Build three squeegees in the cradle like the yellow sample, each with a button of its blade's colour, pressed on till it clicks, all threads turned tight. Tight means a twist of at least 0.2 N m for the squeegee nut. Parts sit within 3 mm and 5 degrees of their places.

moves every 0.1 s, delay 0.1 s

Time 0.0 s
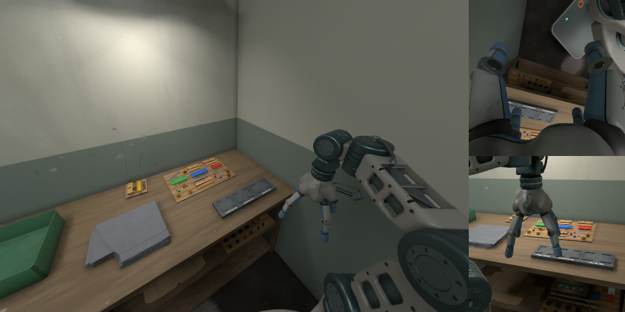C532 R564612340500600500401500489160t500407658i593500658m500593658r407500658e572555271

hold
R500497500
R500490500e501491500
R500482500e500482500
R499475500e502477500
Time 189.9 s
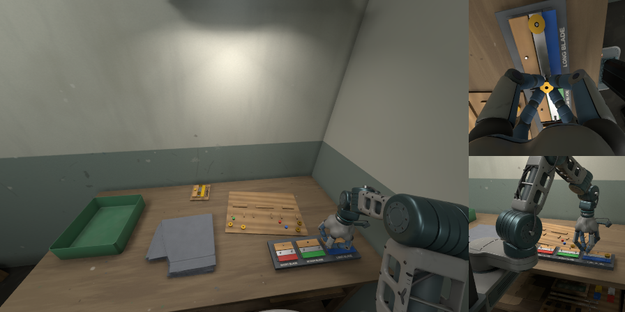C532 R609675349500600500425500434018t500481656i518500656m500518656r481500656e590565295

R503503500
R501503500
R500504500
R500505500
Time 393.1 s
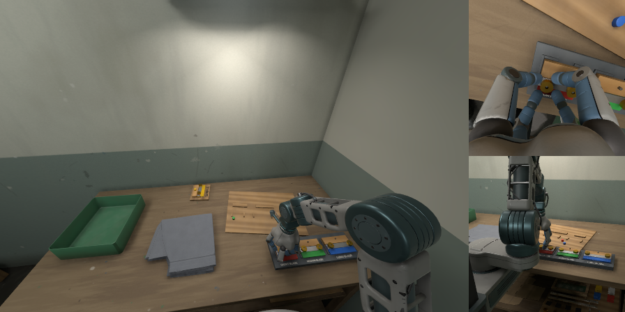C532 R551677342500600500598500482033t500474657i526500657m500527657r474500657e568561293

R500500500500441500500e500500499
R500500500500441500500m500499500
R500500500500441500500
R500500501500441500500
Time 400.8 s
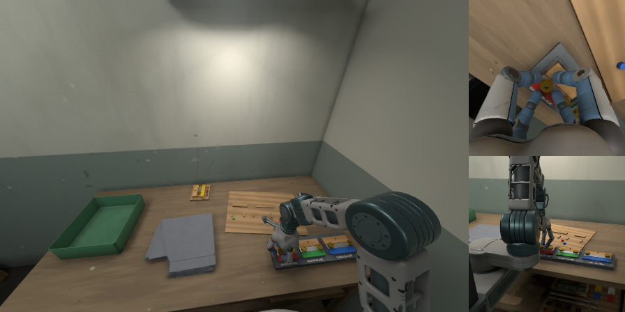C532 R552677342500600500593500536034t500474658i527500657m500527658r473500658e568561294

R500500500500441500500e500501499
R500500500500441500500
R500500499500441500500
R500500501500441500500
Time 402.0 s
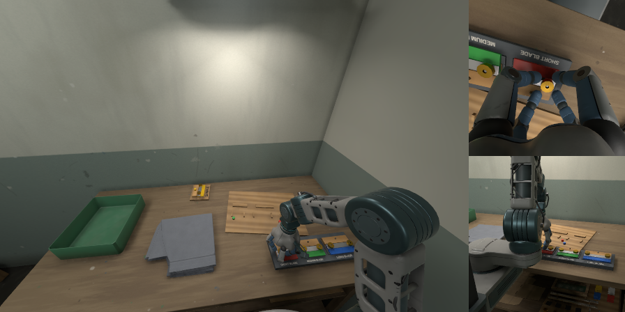C531 R551677342500600500401500517034t500474658i527500657m500527658r473500658e568560296

R500500500501441500500
R500500499501441500500
R500500500500441499500
R500500500500441499500
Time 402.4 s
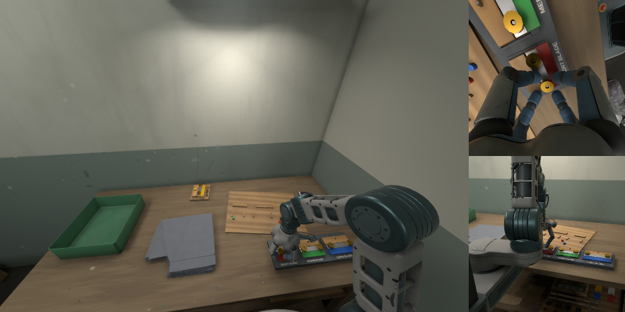C532 R551677342500600500423500436034t500474658i527500657m500527658r473500658e568559296

R500500500500441500500e500501499
R500499500500441500500
R500499500500454500500
R500500500500477500500
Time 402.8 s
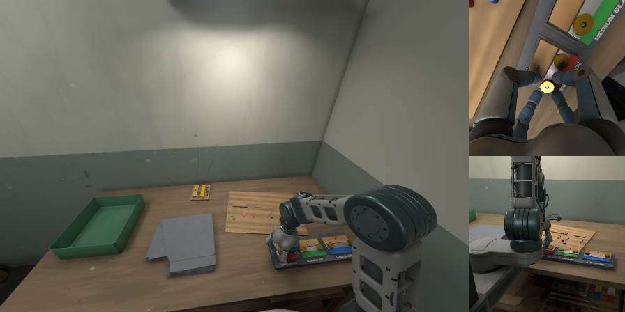C532 R551677342500600500498500400034t500474658i527500657m500527658r473500658e568559296

hold
hold
hold
R500500500500502500500t500506500i496500501m500494500r506500500
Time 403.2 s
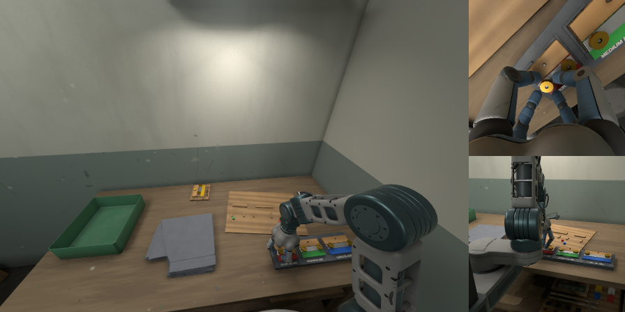C532 R552677342500600500509500400034t500474658i527500657m500527658r473500658e568559296

R500500500500503500500
R500500500500506500500t500506500i495500500m500494500r506500500
R500500500500510500500t500506500i494500500m500494500r506500500
R500500500500517500500t500506500i494500500m500499500r506500500
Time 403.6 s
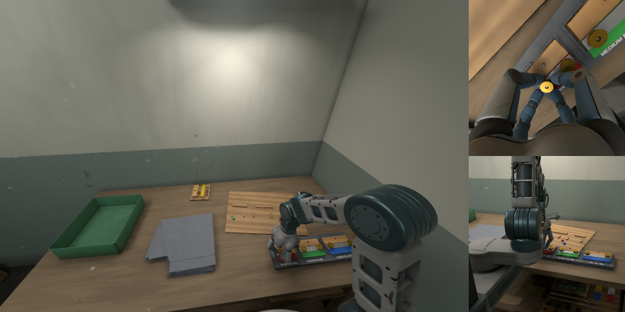C532 R552677342500600500504500400023t500479658i523500658m500522658r478500658e568559296

R500500500500526500500t500501499i494500499r501500499
R500500500500539500500t500505497i494500497m500492496r507500496
R500500500500550500500t500513493i483500490m500479489r519500490e500503498
R500500500500555500500t500520489i473500483m500470482r529500482
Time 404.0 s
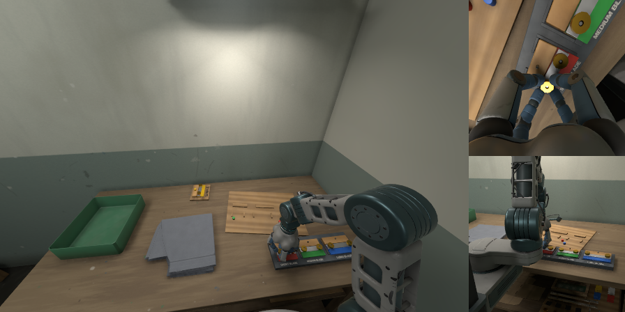C532 R552677342500600500458500409019t500482658i519500658m500520658r480500658e568559295

R500500499500556500500t500521488i471500481m500468480r532500480
R500500500500556500500
R500500501500557500500
R500499500500557500500r530500481
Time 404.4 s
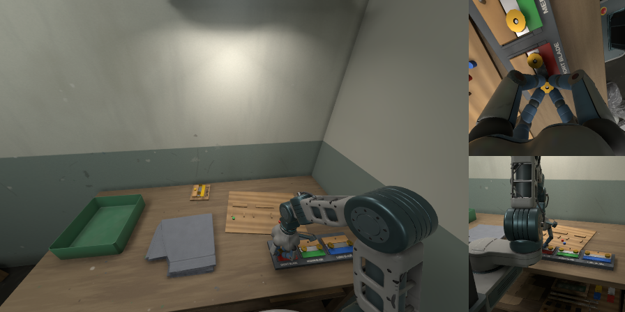C532 R552678342500600500405500469017t500483657i518500657m500519657r482500657e568560295

R500500500500557500500e500502497
R500500500500557500500
R500500500500556500500
R500500501500556500500
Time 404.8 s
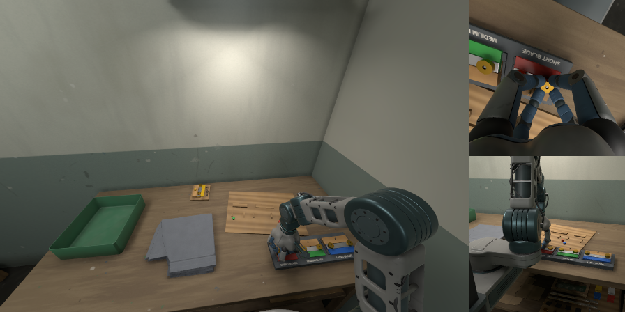C531 R551678342500600500414500550017t500483657i518500657m500519657r482500657e568560295

R500500501500557500500
R501499500500557500500
R501500501500557500500e501502496
R501500501500557500500
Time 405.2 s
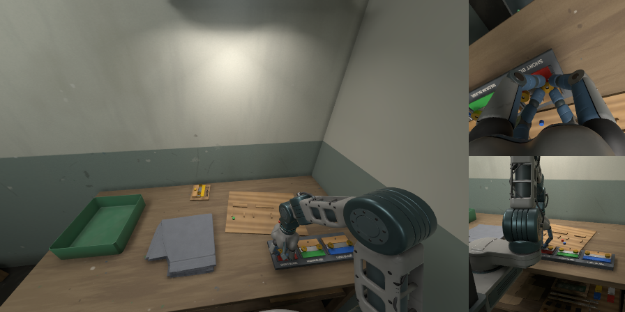C532 R551678342500600500479500598016t500483657i518500657m500519657r482500657e568561295

R500500500500556500500
R501500500500556500500
R501500500501557500500
R501500500501557500500
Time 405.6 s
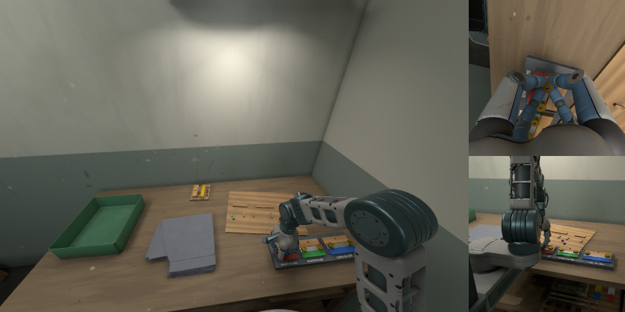C532 R551678342500600500549500587016t500483657i518500657m500519657r482500657e568561294

R501500500500557500500e500503497
R501500500500557500500
R501500500500557500500
R501500500500556500500
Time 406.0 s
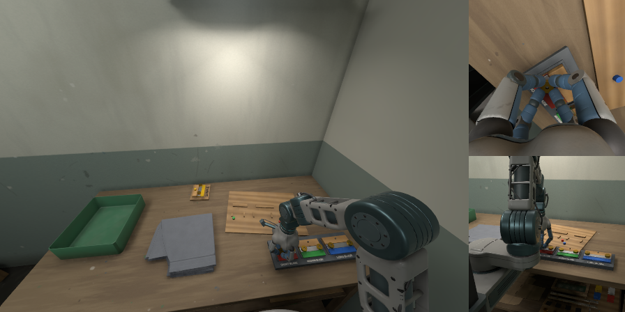C532 R551677342500600500597500522016t500483657i518500657m500519657r482500657e568561294

R501500500500553500500
R501500500500534500500
R501500499500513500500
hold
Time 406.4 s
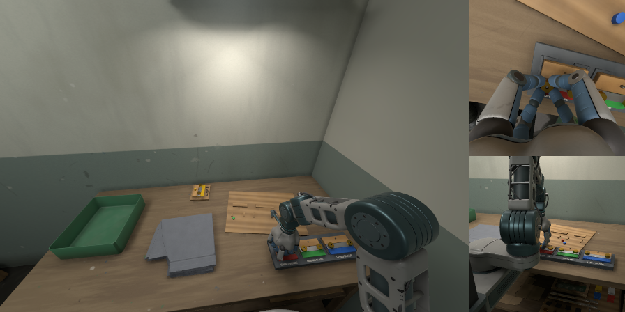C532 R551678342500600500589500454017t500483657i518500657m500519657r482500657e568562294

hold
R501500500
R501500500500499500500t500510495i485500492m500483492r516500492
R501500500500498500500t500499500i501500500m500499500r501500500
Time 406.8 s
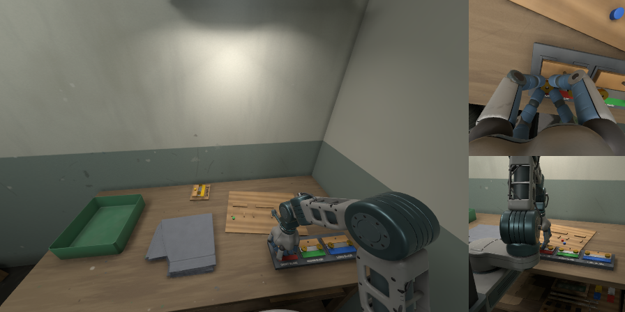C532 R551678342500600500589500454017t500483657i518500657m500519657r482500657e568562294

R501500500500492500500t500498500i502500500m500502500r498500500
R501499500500484500500t500496500i504500500m500504500r496500500e500502497
R501499500500473500500t500493499i507500499m500507499r493500499
R500499500500461500500t500492500i506500500m500507500r493500499
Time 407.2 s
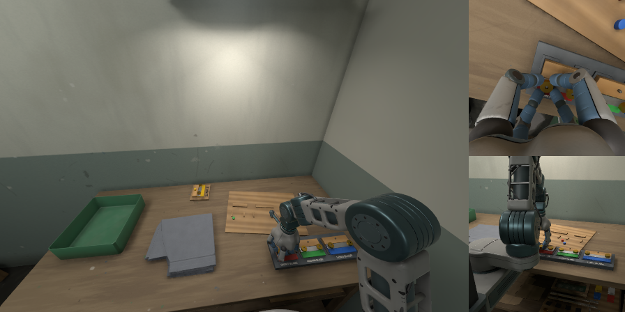C532 R552677342500600500597500475026t500478657i522500657m500523658r477500658e568562293

R500500500500453500500t500495500m500504500r496500500
R500500500500451500500m500501500
R500500500500451500500
R499500500500451500500
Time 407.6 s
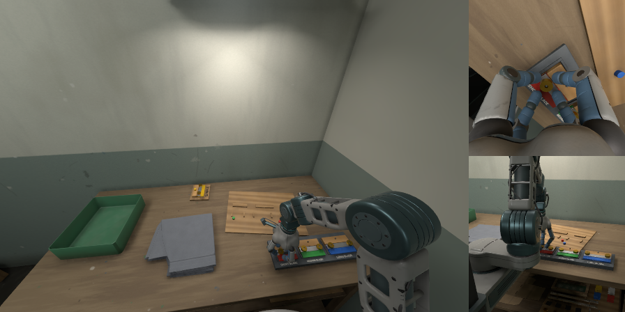C532 R552677342500600500594500535035t500473657i526500657m500527657r473500657e568561294

R500500500500451500500
R500500500500450500500
R500500500500461500500e500501499
R500500500500481500500
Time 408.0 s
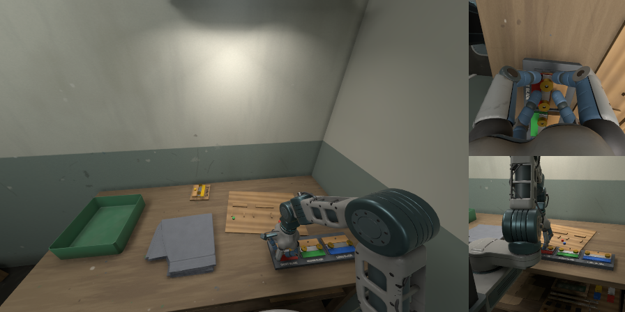C532 R551677342500600500543500590035t500473657i526500657m500527657r473500658e568561294

R500500499500495500500
R500500500
hold
Rt500504500i496500500m500495500r505500500
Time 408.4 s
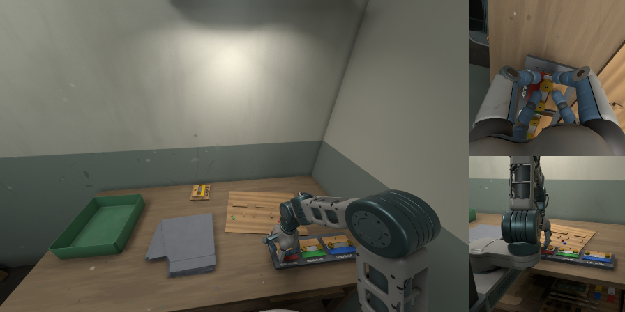C532 R551677342500600500539500592035t500473657i526500657m500527657r473500658e568561294

hold
R500500500500501500500t500504500m500495500r505500500
Rt500504500i496500500m500495500r505500500
R500500500500502500500t500504500i496500500m500495500r505500500
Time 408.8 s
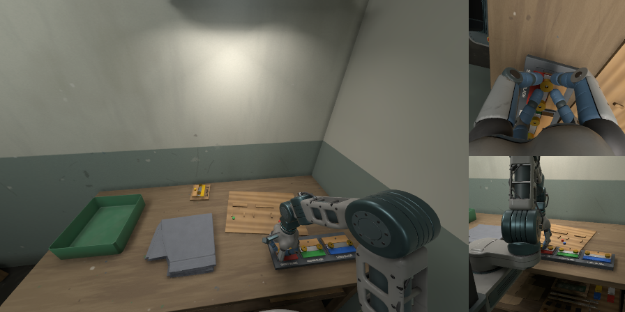C532 R551677342500600500540500592026t500477657i522500657m500522657r478500658e568561294

R500500500500505500500t500504500m500495500r505500500
R499500500500508500500t500499500i499500500m500498500r501500500
R499500500500514500500t500507497i490500495m500489494r512500494
R500501500500521500500t500514493i478500488m500478487r523500487
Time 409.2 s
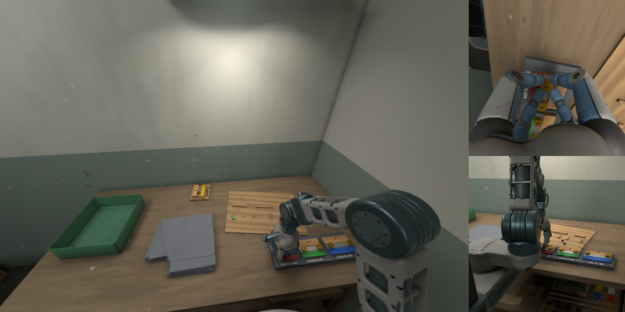C532 R551677342500600500551500586020t500479657i520500657m500519658r481500658e568561294

R500501500500531500500t500520489i470500482m500470481r531500480
R500500499500538500500i471500482m500471481
R500500499500536500500
R500500499500531500500
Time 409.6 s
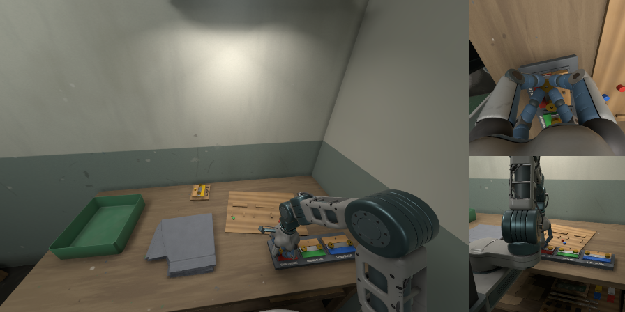C532 R551678342500600500582500558017t500481656i518500657m500518657r482500657e568561294

R500500499500529500500
R500500499500528500500e499503497
R500500500500528500500
R500500500500528500500
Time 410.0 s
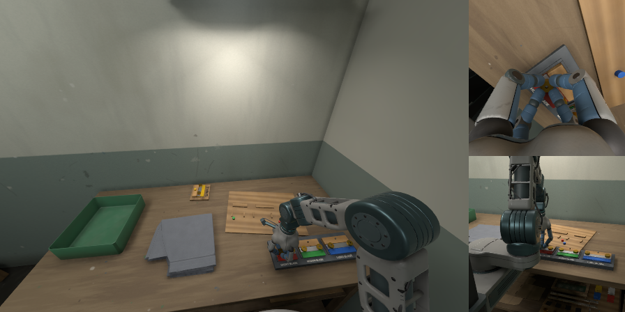C532 R551678342500600500598500521017t500481656i519500657m500518657r482500657e568562293

R500500500500529500500
R500500500500527500500
R500500500500518500500
Rm500473483r527500482
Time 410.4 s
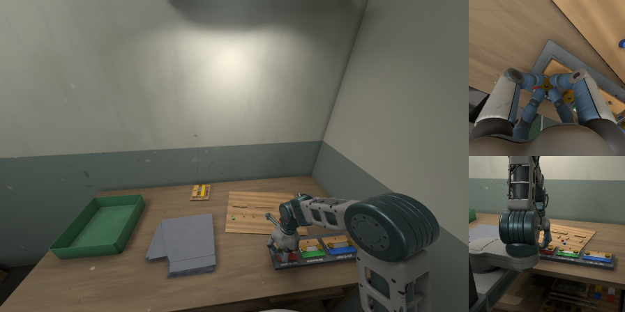C532 R552678342500600500599500484017t500479657i520500657m500516656r484500656e568562294

Rm500477486r525500484
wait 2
Rt500511495i483500492m500488494r513500493
Rt500499500i501500500m500499500r501500500
Rt500498500i502500500m500502500r498500500
Rt500496500i504500500m500504500r496500500
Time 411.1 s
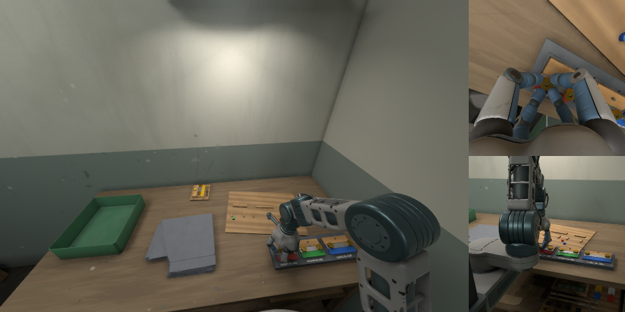C532 R552678342500600500598500480021t500477657i523500658m500517656r482500657e568562293

Rt500490500i510500500m500513500r487500500
Rt500487500i512500500m500518501r482500500
Rt500492500m500516501
Rm500508501r493500500
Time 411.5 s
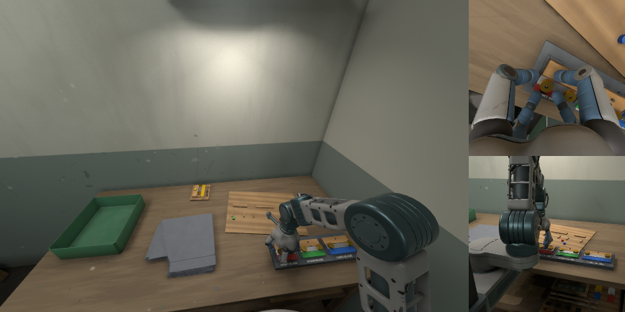C532 R551678342500600500598500480048t500465657i533500658m500532657r467500657e568562293

hold
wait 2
R500499500
R500498500
R500496500
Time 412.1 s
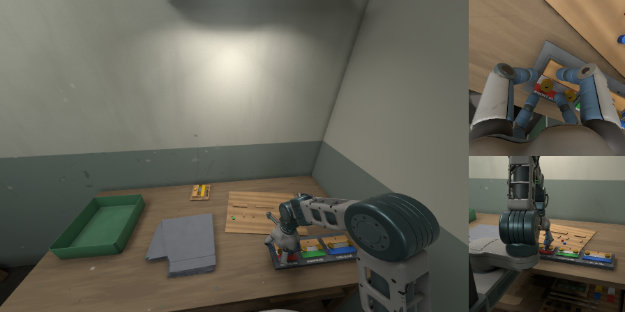C532 R551678342500600500598500481050t500465657i535500658m500534657r465500657e568562293

R500494500
R500492500
R500493500
hold
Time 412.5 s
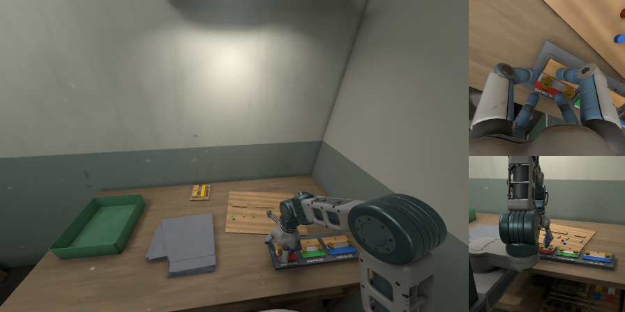C532 R551675342500600500598500481050t500465657i535500658m500534657r465500657e569561291

R500499500
hold
hold
R500500500500489500500t500504500i494500499m500496500r504500500
R500500500500476500500
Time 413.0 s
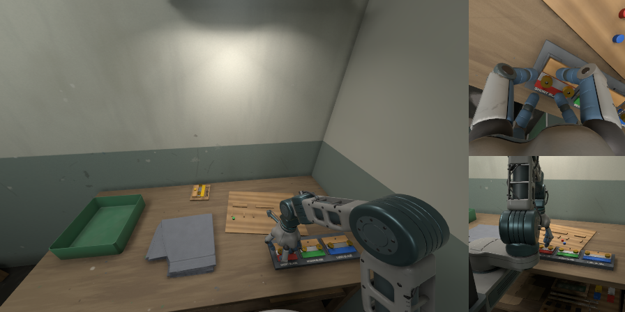C532 R551675342500600500598500482050t500465657i535500658m500534657r465500657e569561291

R500500500500462500500t500504500m500496500
R500500500500455500500t500505500i495500500m500496500r504500500
R500500500500468500500m500496500r504500500
Rt500503500
